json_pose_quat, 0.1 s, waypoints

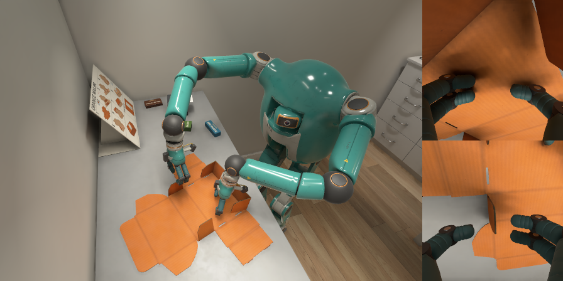R 616 -105 90, 10 9 -99, 9 99 10, 45, tips 0 -32 130, 12 30 131, -12 30 131. L 532 43 4, 15 -16 -98, 71 71 0, 44, tips 0 31 130, 12 -29 129, -12 -30 130. Base. Camera 906 429 831, -48 -56 -68, -77 64 2
{"right": {"position": [0.616, -0.105, 0.090], "rotation": [0.047, 0.047, 0.997, 0.049], "gripper": 0.045, "thumb": [0.000, -0.032, 0.130], "index": [0.012, 0.030, 0.131], "middle": [-0.012, 0.030, 0.131]}, "left": {"position": [0.532, 0.043, 0.004], "rotation": [0.101, 0.379, 0.919, -0.043], "gripper": 0.044, "thumb": [0.000, 0.031, 0.130], "index": [0.012, -0.029, 0.129], "middle": [-0.012, -0.030, 0.130]}, "base": [0.000, 0.000, 0.000]}

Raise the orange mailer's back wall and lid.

{"right": {"position": [0.620, -0.104, 0.082], "rotation": [0.045, 0.047, 0.997, 0.050], "gripper": 0.039, "thumb": [0.000, -0.030, 0.130], "index": [0.012, 0.026, 0.131], "middle": [-0.012, 0.026, 0.131]}, "left": {"position": [0.533, 0.044, -0.014], "rotation": [0.103, 0.376, 0.920, -0.039], "gripper": 0.047, "thumb": [0.000, 0.030, 0.132], "index": [0.012, -0.037, 0.139], "middle": [-0.012, -0.030, 0.131]}, "base": [0.001, 0.000, 0.000]}
